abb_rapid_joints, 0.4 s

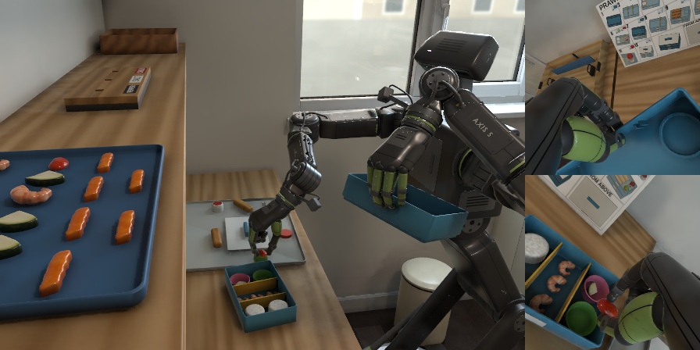R joints 87 11 -97 89 46 -72 80, 550 50 101, 7 1 -100, 99 13 7, 7, tips 15 32 125, 15 64 125, 7 44 70, -10 41 63, -21 40 57. L joints 113 69 -66 121 83 -115 69, 380 330 374, -1 0 -100, -90 -43 0, 0, tips 15 -40 124, 21 -52 125, 4 -53 125, -12 -52 121, -28 -51 109. Torso joints 446. Base. Camera 747 1007 740, -18 -90 -40, -98 20 0
T_ROB_R: MoveAbsJ [87.3,11.0,-97.0,89.0,46.5,-71.9,80.5], vmax, fine, tool0;
T_ROB_R: g_MoveTo 7.1;
T_ROB_R: Set_thumb [15.3,31.8,124.6];
T_ROB_R: Set_index [15.1,63.9,124.9];
T_ROB_R: Set_middle [6.5,43.8,70.0];
T_ROB_R: Set_ring [-10.1,41.0,62.6];
T_ROB_R: Set_little [-21.3,39.5,56.6];
T_ROB_L: MoveAbsJ [113.1,69.0,-66.2,120.8,83.3,-115.1,68.6], vmax, fine, tool0;
T_ROB_L: g_MoveTo 0.0;
T_ROB_L: Set_thumb [15.4,-39.9,124.4];
T_ROB_L: Set_index [21.1,-52.2,125.1];
T_ROB_L: Set_middle [4.1,-53.0,124.7];
T_ROB_L: Set_ring [-11.9,-51.6,121.0];
T_ROB_L: Set_little [-27.7,-50.6,108.9];
Set_torso [446.5];
Set_base [0.0,0.0,0.0];

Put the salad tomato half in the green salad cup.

T_ROB_R: MoveAbsJ [87.4,11.3,-96.9,89.4,46.4,-71.8,80.5], vmax, fine, tool0;
T_ROB_R: g_MoveTo 3.7;
T_ROB_R: Set_thumb [15.7,34.2,124.1];
T_ROB_R: Set_index [14.9,61.3,125.1];
T_ROB_R: Set_middle [6.5,43.7,69.8];
T_ROB_R: Set_ring [-10.2,41.2,62.5];
T_ROB_R: Set_little [-21.0,39.5,56.4];
T_ROB_L: MoveAbsJ [113.3,68.5,-66.2,120.7,83.6,-115.5,69.0], vmax, fine, tool0;
T_ROB_L: Set_thumb [19.3,-71.8,108.4];
T_ROB_L: Set_index [19.0,-30.3,113.3];
T_ROB_L: Set_middle [4.3,-49.8,123.4];
T_ROB_L: Set_ring [-11.6,-48.9,119.9];
T_ROB_L: Set_little [-27.6,-50.6,108.9];
Set_base [0.4,5.0,-0.2];
